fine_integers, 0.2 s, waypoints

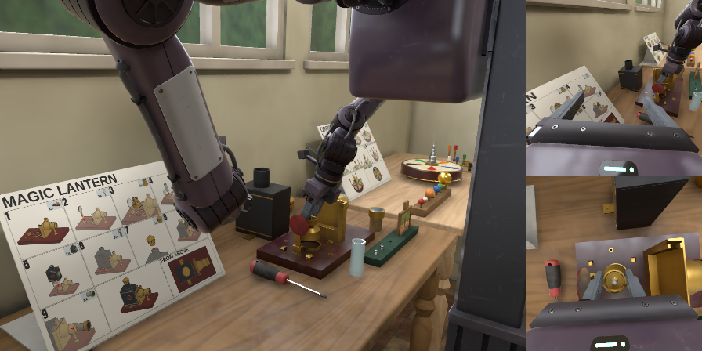R 359 -193 901, 38 0 -93, 0 -100 0, 39. L 368 150 1053, 59 -78 -20, -80 -54 -26, 110. Base. Camera -179 750 1292, 57 -78 -25, -81 -59 2
35944,-19278,90130,-30834,-35,-6008,3945,36817,14953,105348,17837,-12144,16784,11000,0,0,0

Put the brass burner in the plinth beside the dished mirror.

35992,-19306,89908,-30824,6,-6001,2957,36795,14958,105328,17834,-12147,16784,11000,-13,-6,1
